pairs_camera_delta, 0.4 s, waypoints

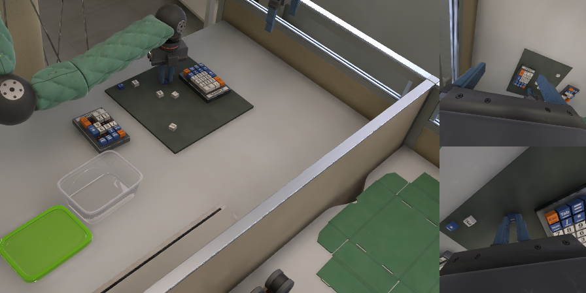R -165 -209 1650, -14 68 72, 91 -20 37, 15. L 170 -353 1490, -14 68 72, -61 51 -60, 110. Camera 1088, 13 -69 -72

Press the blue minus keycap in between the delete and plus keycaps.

R: position x=-14 y=+0 z=-49 rotation rx=-2.5 ry=+12.9 rz=+13.6 grip=-5 | L: rotation rx=+0.1 ry=+0.0 rz=+0.0
